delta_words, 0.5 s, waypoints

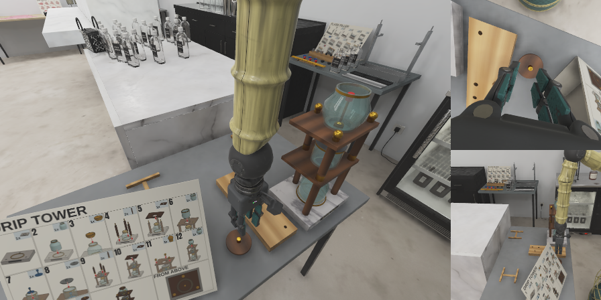R 51 502 310, 1 100 1, -83 2 -56, 34. Camera 1382, 0 64 77, 100 0 0

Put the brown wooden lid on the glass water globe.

R left 14 down 62 near 6 tipleft 1
